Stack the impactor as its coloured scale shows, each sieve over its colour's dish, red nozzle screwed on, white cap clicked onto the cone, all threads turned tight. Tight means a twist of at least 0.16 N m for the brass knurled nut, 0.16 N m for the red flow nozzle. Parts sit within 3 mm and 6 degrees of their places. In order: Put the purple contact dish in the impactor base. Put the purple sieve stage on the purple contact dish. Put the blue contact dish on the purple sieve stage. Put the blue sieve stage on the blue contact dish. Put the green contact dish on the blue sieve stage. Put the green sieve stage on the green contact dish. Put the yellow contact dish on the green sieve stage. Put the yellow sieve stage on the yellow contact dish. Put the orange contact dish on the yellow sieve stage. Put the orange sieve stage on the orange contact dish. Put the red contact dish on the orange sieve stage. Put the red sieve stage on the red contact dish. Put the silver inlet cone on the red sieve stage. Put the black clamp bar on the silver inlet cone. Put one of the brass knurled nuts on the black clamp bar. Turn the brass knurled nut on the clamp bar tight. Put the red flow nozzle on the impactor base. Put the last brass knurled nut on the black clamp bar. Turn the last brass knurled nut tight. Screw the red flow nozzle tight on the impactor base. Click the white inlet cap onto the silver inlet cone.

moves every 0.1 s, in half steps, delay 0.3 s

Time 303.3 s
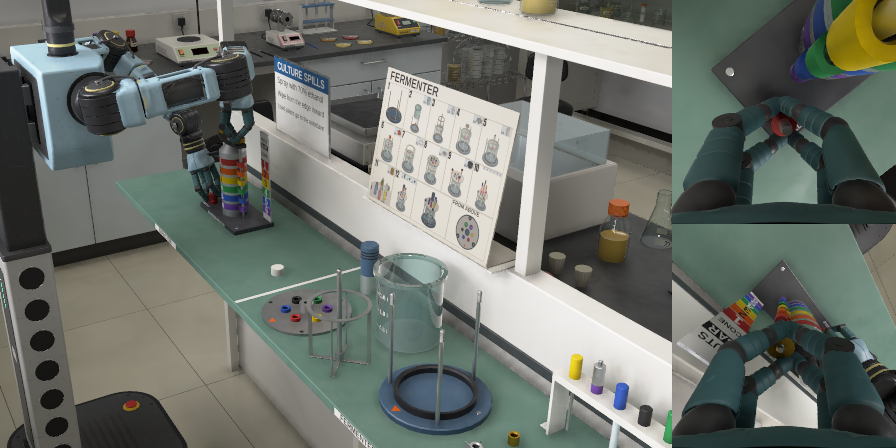C524 R435670774500600500403500522000t520500628i519506631m481510633r481504627e440611697 L411722802530594485485489402000t520501629i519493631m481499629r481507631e337625836

R503500494500550500500
R504500493500550500500 L499498499m500534470
R503500492500550500500i500459464
R504502490500552500500
R504502490500552500500
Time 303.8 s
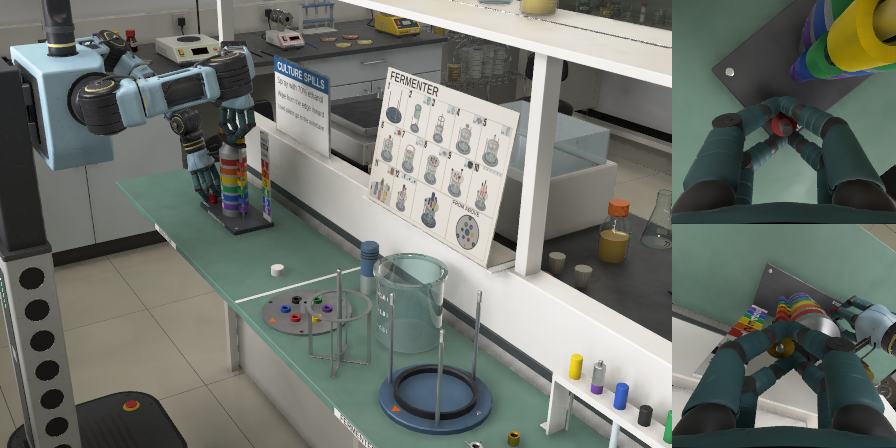C524 R435669774500600500419500558000t520499628i519507632m481511633r481504626e440610697 L411722802530594485485489402000t520501629i519493631m481499629r481508631e337625836

R503502489500550500500
R501504490500548500500r500529473
R501504490500534500500
Ri500460465
hold
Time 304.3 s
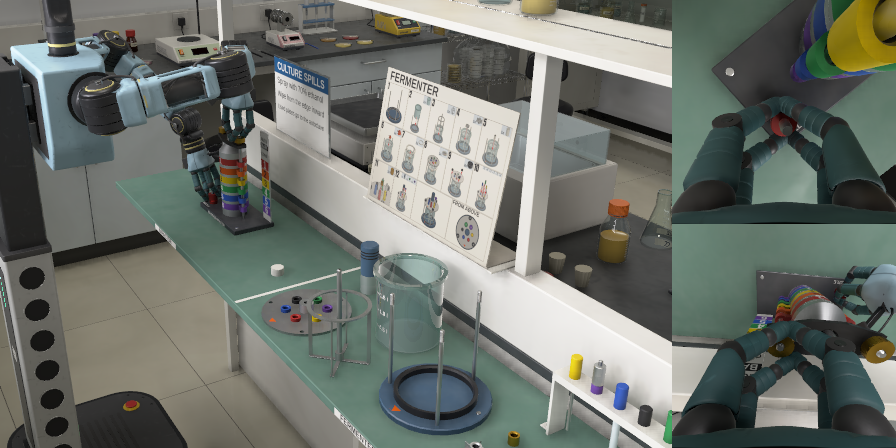C524 R435669774500600500444499583000t520500628i519507632m481511633r481505626e440609697 L411722802530594485485489402000t520501629i519493631m481499629r481508631e337625836

Rt499521486
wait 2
R499500496500496500500t499517489i500462469m500458467r500526478
R499500496500492500500t499500498i500481486m500477485r500506494
R499500496500488500500t499480503i500507497m500504496r500480503
R499500496499484499500t499475505i500517499m500515498r500470505
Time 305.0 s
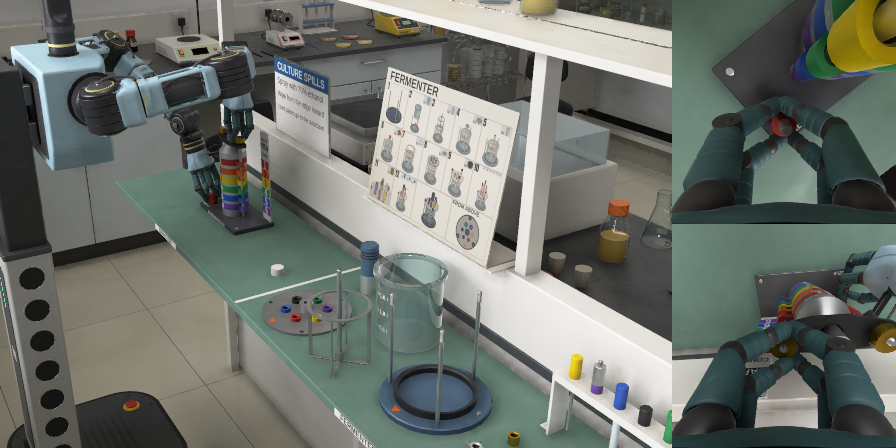C524 R436669774500600501455499589000t520501627i519508632m481511633r481505626e440609697 L411722802530594485486489402000t520501629i519493631m481499629r481507631e337625836

R500488494499478499500t499476505i500520502
R500478492500470500500t499484502r500471506
R499470493500448500500t500494500r500479503
R499466496500428500500t500499500r500493501
R499468499500412500500r500501500
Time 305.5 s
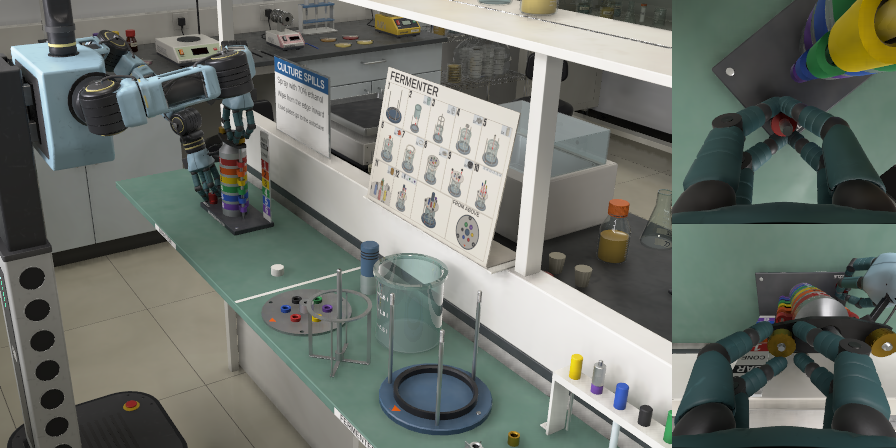C524 R436669774500600500448500585025t519479631i519520631m481521631r481488628e440609697 L411722802530594485486488402000t520501629i519493631m481499629r481508631e337625836

R499470499500406500500
R497472497500404500500
R497472497500404500500
R499474496500404500500
R500476497500404500500
